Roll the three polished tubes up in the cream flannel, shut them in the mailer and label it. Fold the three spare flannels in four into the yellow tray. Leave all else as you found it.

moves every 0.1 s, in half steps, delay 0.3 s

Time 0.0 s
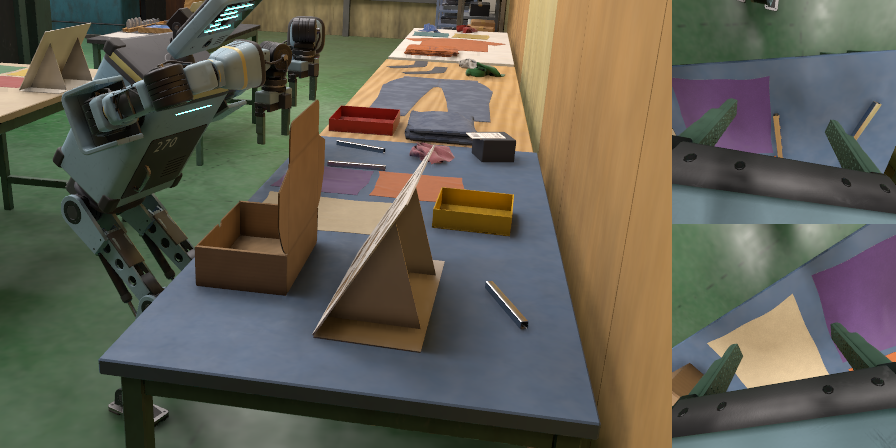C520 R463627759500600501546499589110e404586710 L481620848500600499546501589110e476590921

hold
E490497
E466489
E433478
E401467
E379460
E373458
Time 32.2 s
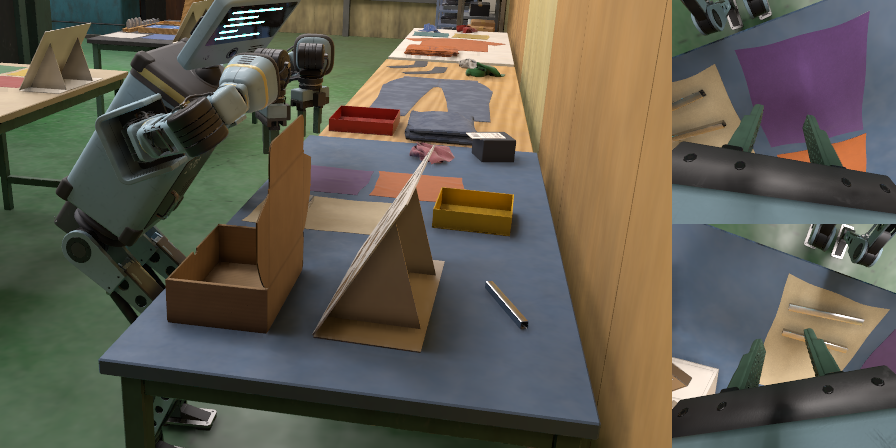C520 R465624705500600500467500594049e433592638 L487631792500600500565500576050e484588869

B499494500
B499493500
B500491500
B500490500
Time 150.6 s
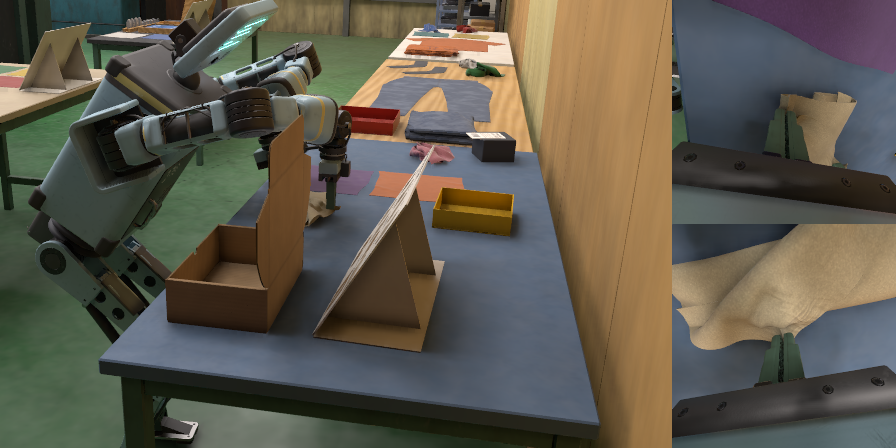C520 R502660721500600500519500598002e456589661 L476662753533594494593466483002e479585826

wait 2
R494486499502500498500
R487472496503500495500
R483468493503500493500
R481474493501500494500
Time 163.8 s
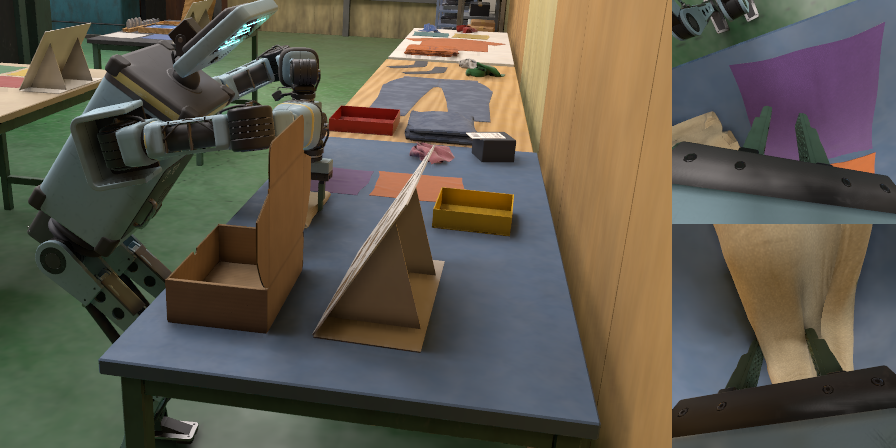C520 R488664729500600500403500524051e458597659 L482643795500600500565500576031e460594869

R502500500
R502496500
R502492500
R502488500
R502486500
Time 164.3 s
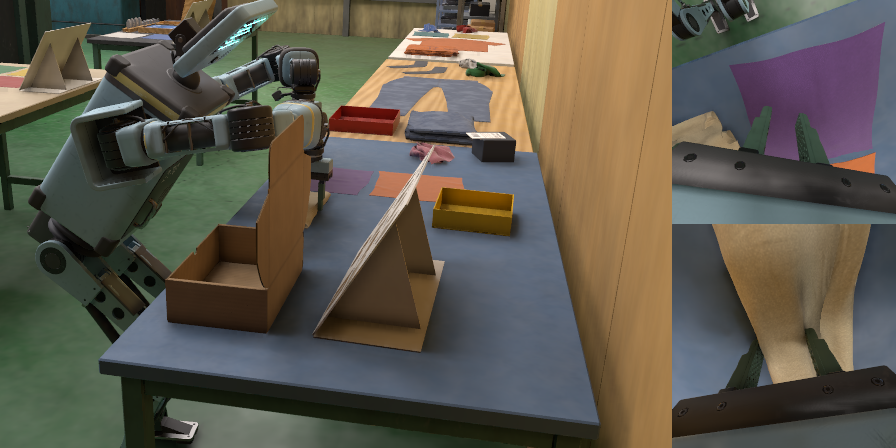C520 R488664729499600500403499524051e458597659 L482643795500600500565500576031e460594869

R504490497
R506490497500498502493
R506482499e496486501
R504476499500498500500
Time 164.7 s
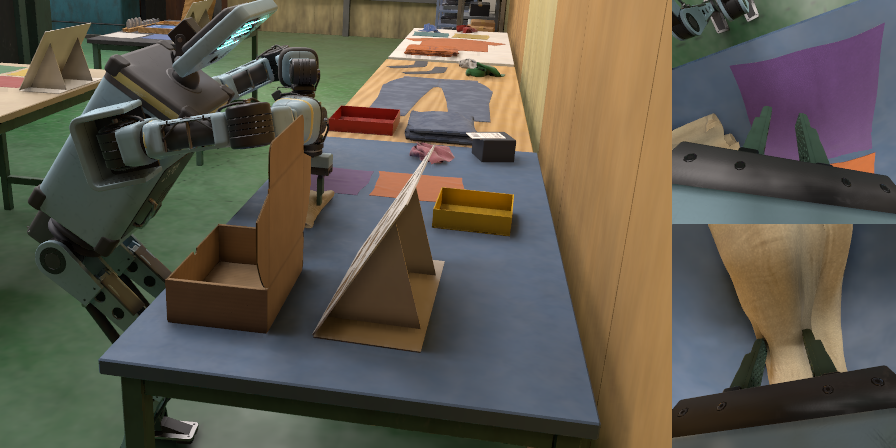C520 R488661729500600500403500524045e457596659 L482643795500600500565500576031e460594869

R504472499500496498493
R506470499500496500500
R508468499500496500493
R508466499
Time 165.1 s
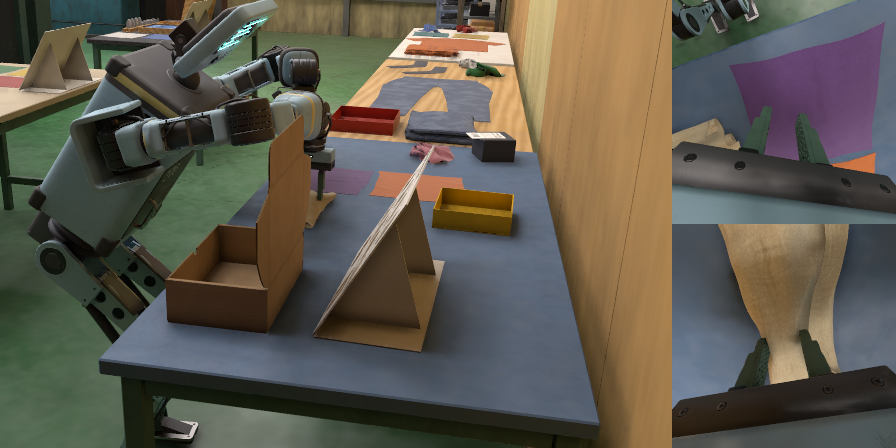C520 R490656729500600500402500522031e457593659 L482643795500600500565500576031e460594869

R504480499500498500493
hold
R500500500500500500493
hold
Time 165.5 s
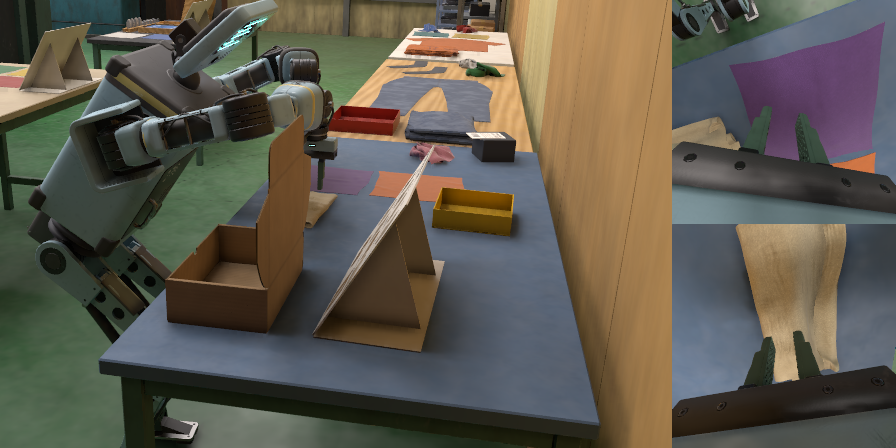C520 R491650729500600500402500519017e456591659 L482643795500600500565500576031e460594869

R500500500500500500497
hold
R500500498500500500525 L501500494500502500510
R496500489 L507500472500514500500
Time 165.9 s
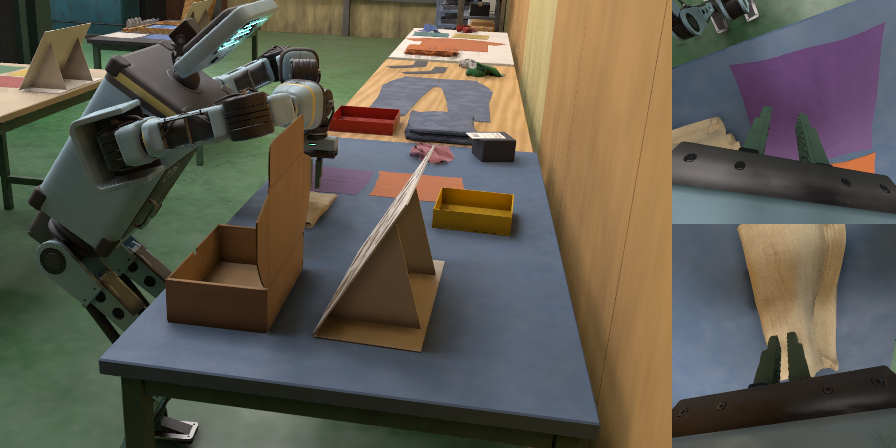C520 R491650729500600500402500519004e456591659 L482643795500600500565500576031e460594869

R494502479500500500533 L514502451500526500519
R494502477500502500500 L518504440500530500500
R494502479500502500516 L516506440500532500510
R494502479 L515506445500532500500
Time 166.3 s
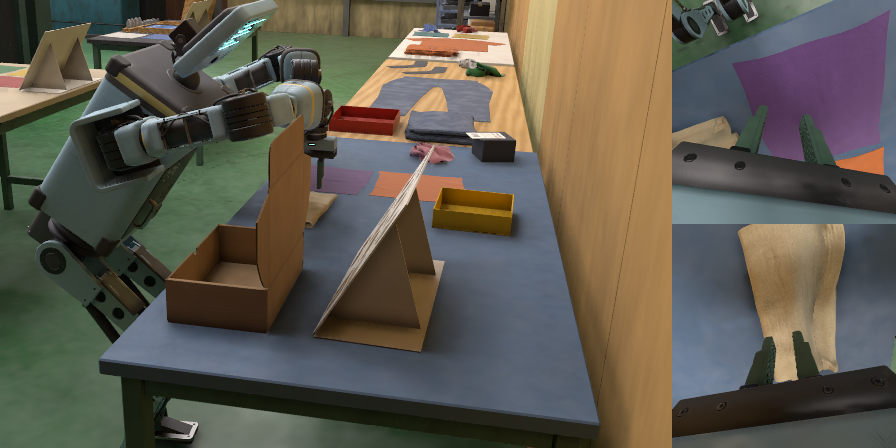C520 R490650726500600500402500519037e455591657 L484643789500600500573500569050e464593864

R492504479500500500511 L515508447500532500510e528492451
R495504481 L514510449500530500500
R495504483500502500513 L514510449500530498510
R495504485 L514510451498530498500
